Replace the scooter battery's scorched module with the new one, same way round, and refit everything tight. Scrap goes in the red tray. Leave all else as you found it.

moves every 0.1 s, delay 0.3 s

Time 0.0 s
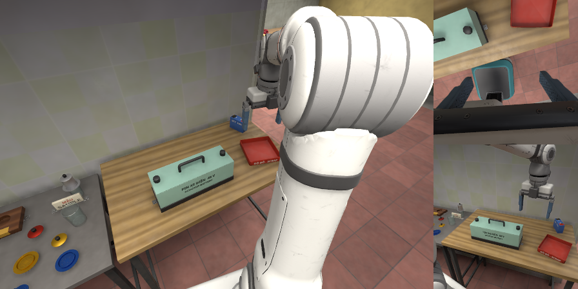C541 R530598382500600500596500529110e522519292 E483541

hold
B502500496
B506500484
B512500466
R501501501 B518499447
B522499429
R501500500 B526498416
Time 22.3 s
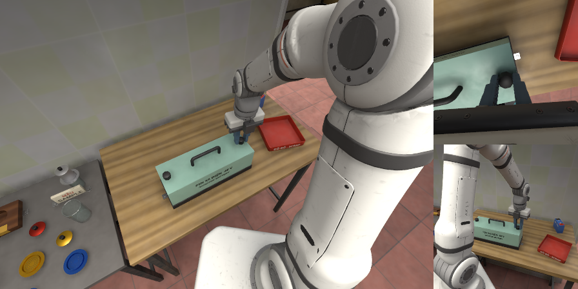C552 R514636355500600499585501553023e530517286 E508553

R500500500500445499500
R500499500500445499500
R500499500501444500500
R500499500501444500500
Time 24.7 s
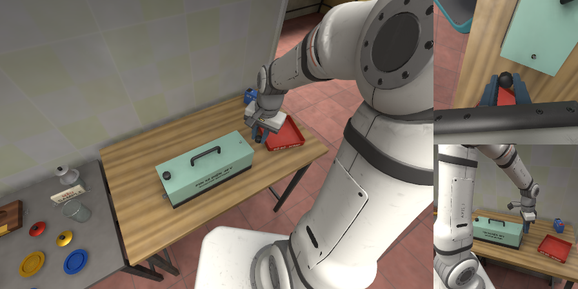C552 R531634354500600500422500563023e534516282 E508553

R509545499500538500500
R504534500500524500500
R501521500500510500500
R500509499
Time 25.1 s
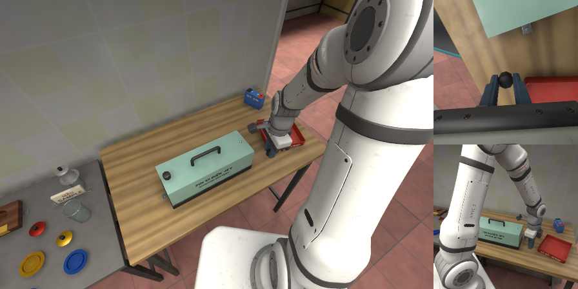C552 R542653353500600500480500598023e538520295 E508553

hold
hold
hold
hold
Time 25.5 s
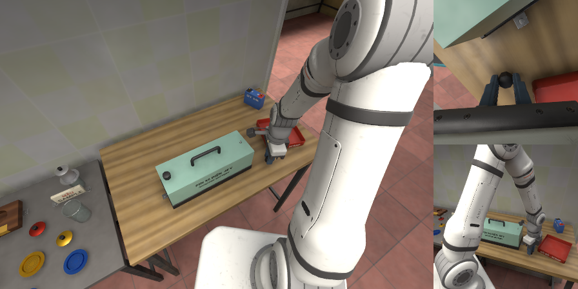C552 R543661353500600500495500600023e539524304 E508553

R500500500
R500501500
R500503500
R500504500
R500505500
R500505500
R500505500
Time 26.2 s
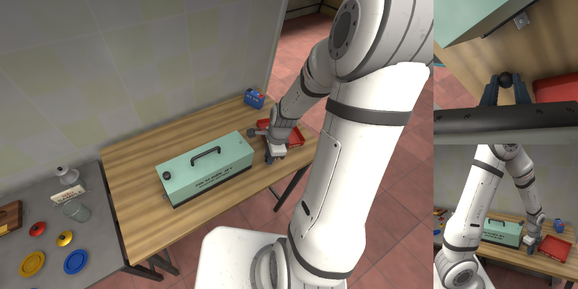C552 R543662353500600500495500600023e540524305 E508553

R499505500
R500500500
hold
hold
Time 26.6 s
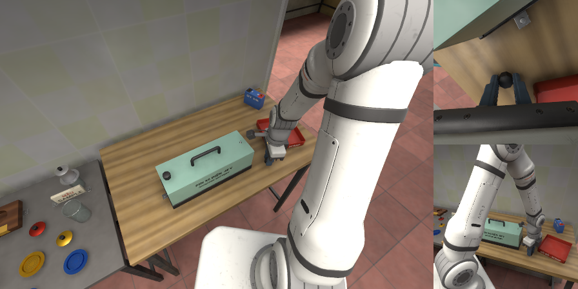C552 R543664353500600500495500600023e540525307 E508553

hold
hold
hold
R500500500501500500516
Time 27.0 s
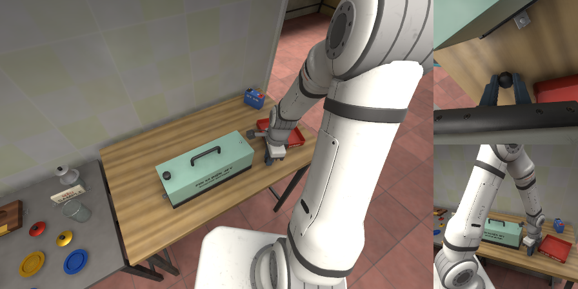C552 R543664353500600500495500600023e540525306 E508553

R500499500
R500493499
R499485500500501500500
R499474500500502500500
R498465500500504500500
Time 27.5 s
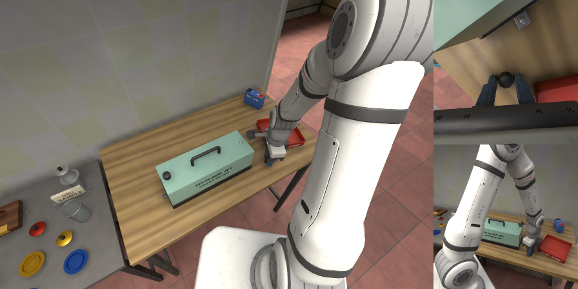C552 R543663353500600500495500600034e540525306 E508553

R494455497500511500500
R487450495500518500500
R478451492500527500500
R470457489500534500500
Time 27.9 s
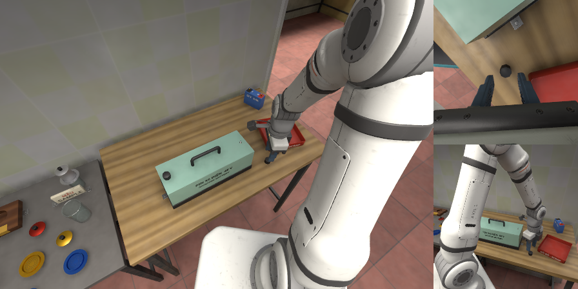C552 R542651353500600500500500600039e539521297 E508553

R462464486500538500500
R456471485499539501500
R452479484499540501500
R450486483500540501500
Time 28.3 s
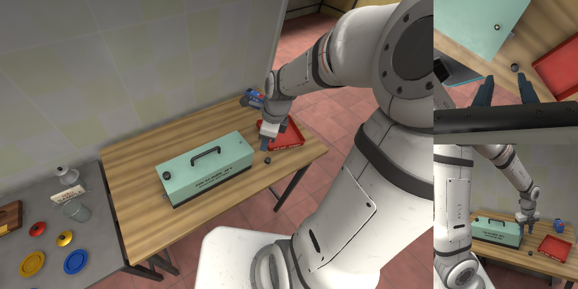C552 R531631349501600501542499591039e536515278 E508553

R448491481500540501500
R447495481500540501500
R447499482500540501500
R446501481499540501500
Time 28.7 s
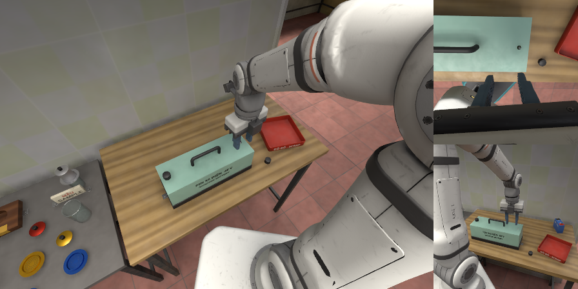C552 R511622341501600501586499552039e534513268 E508553

R446501481499540501500
R446501482500540501500
R447501481500540502500
R447502481500539502500
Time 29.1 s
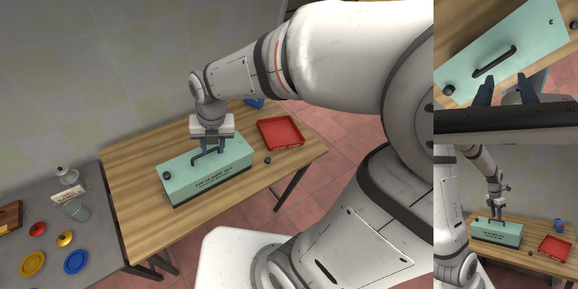C552 R489621333501600500600499495039e531513267 E508553

R451506483500535501500
R457510486500529501500
R472513491500521501500
R486514495499513501500
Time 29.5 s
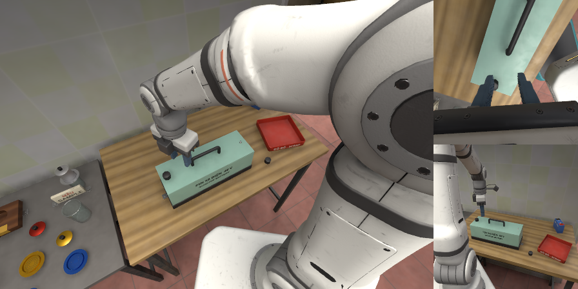C552 R464622324501600500577499436039e522515271 E508553

R495509498499506501500
hold
hold
hold
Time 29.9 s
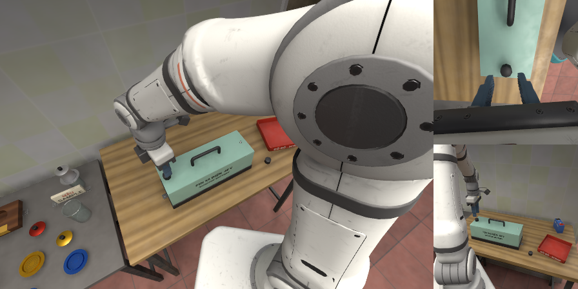C552 R457627322500600499561499421039e517516274 E508553

R500503501501511500500
R500507501501524500500
R500513500500534500500
R501516499500541500500
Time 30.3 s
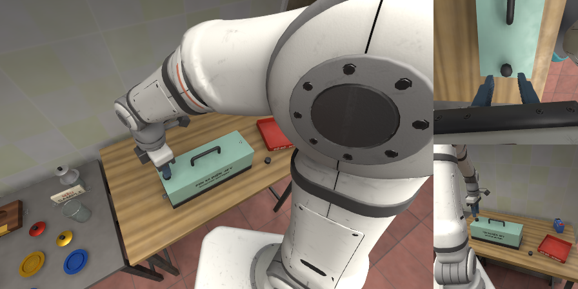C552 R456627322500600499559500420039e517516274 E508553

R501516499500544500500
R501513500500544501500
R501510500500538500500
R500507499500529500461
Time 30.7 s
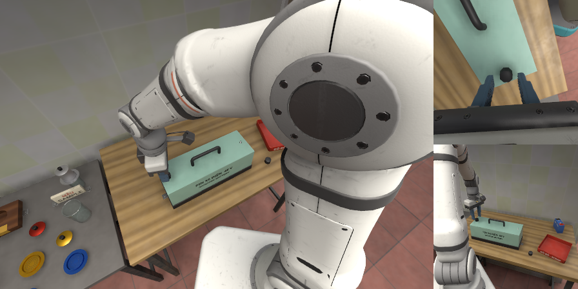C552 R457633321500600500510500400039e514517276 E508553

R500504499500516500500
hold
hold
hold
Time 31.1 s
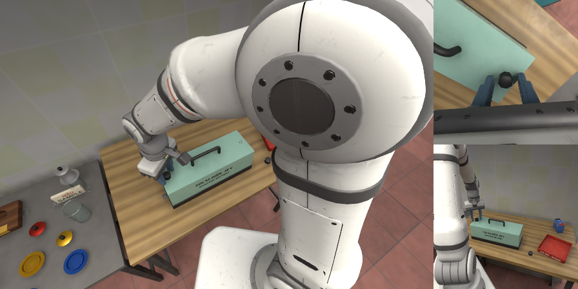C552 R457637321500600500459500409039e512518278 E508553

hold
hold
hold
hold
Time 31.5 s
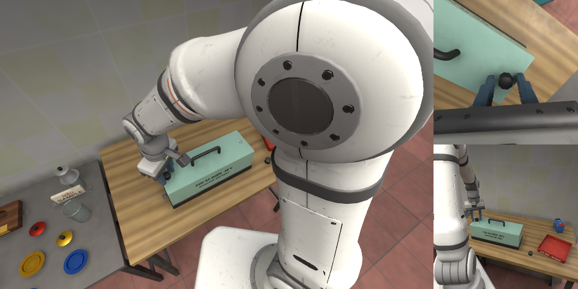C552 R457637321500600500459500409027e512518278 E508553

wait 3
R499500500500477500500
R499500500501454500500
R499500500501445500500
R499500500501444500500
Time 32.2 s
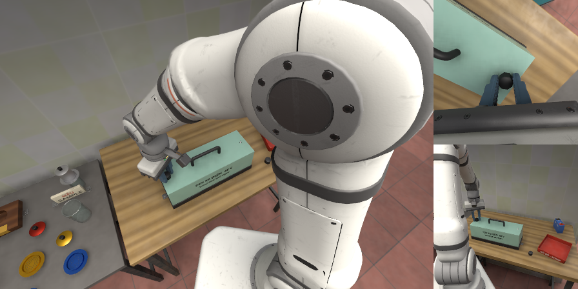C552 R457637321500600500459500409023e512518278 E508553

R499499500500444500500
R499499500501444500500
R499499500501444500500
R499500500500444500500
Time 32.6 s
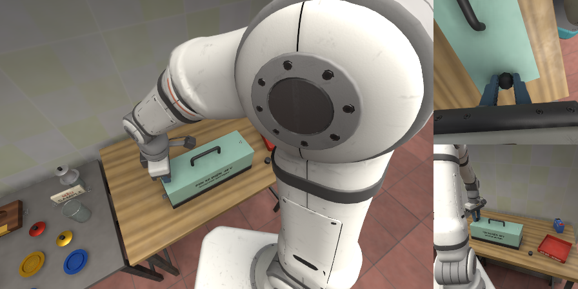C552 R457637321500600500541500409023e512518278 E508553

R499500500500444500500
R500499499500444500500
R500500499500445500500
R500500499500445500500
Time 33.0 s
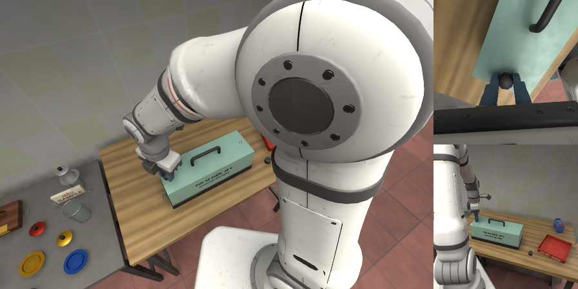C552 R457637321500600500591500459023e512518278 E508553

R500500499501444500500
R500499499501444500500
R500500499500445500500
R500500500500445499500
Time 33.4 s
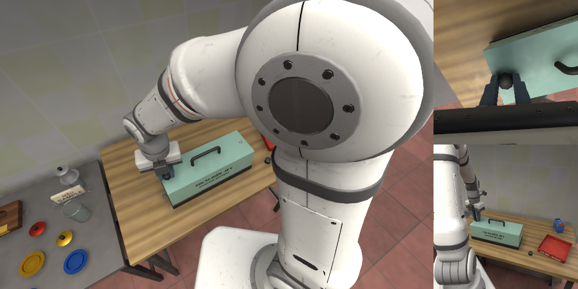C552 R457637321500600500587500549023e512518278 E508553

R500500500500444499500
R500500500501444500500
R500500500501444500500
R500500500501445500500
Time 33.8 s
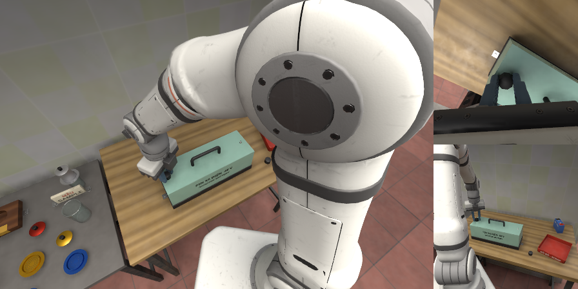C552 R457637321500600499533501594023e512518278 E508553

R500500500501445500500
R500500500501444500500
R500499500501444500500
R500499500501444500500
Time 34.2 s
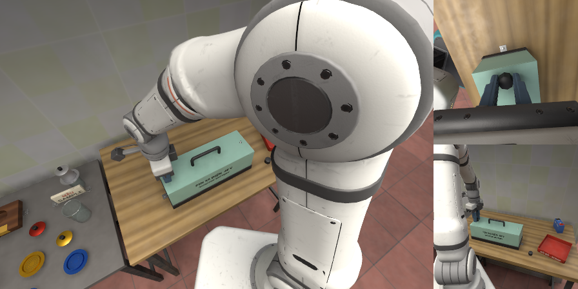C552 R457637321500600499453501588023e512518278 E508553

R500499500501445500500
R500499500501445500500
R500499500501444500500
R500499500501448500500
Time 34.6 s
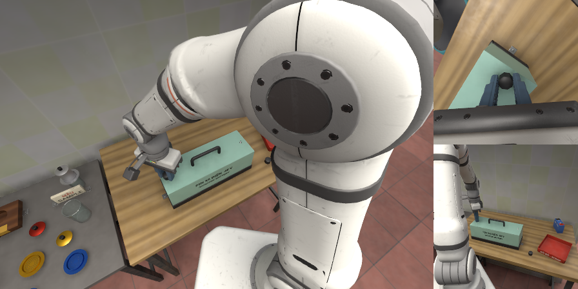C552 R457637321500600499403501525023e512518278 E508553

R500499500500467500500
hold
hold
hold
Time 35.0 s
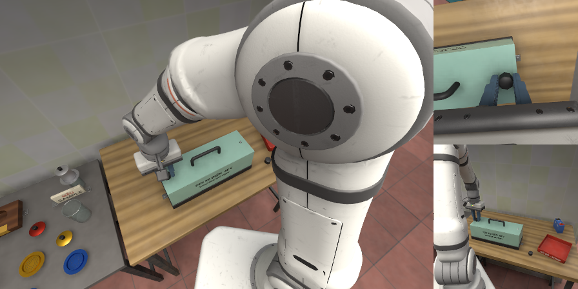C552 R457637321500600500415500447023e512518278 E508553

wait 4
R500499500500500500510
R500499500500504500509
R500499500500524500500
R500499500500544500500
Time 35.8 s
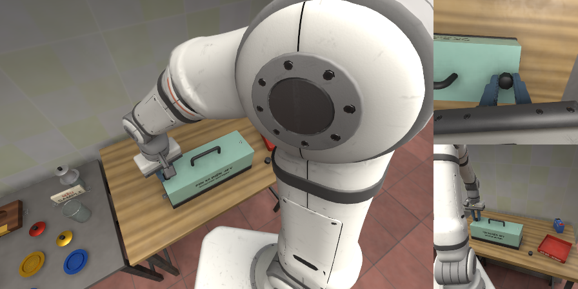C552 R457637321500600500421500439023e512518278 E508553

R500500500500553500500
R500500500500555500500
R500500500500555500500
R500500500500555500500
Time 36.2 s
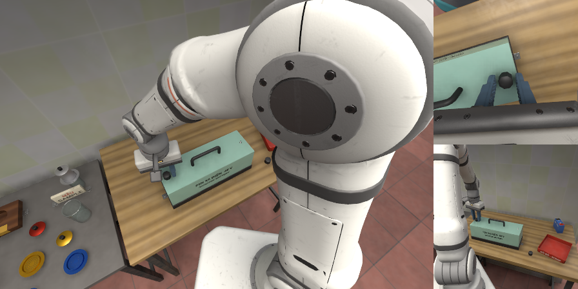C552 R457636321500600500402500478032e512518278 E508553

R500500500500556500500
R500500500500556500500
R500500500500555500500
R500500500500555500500
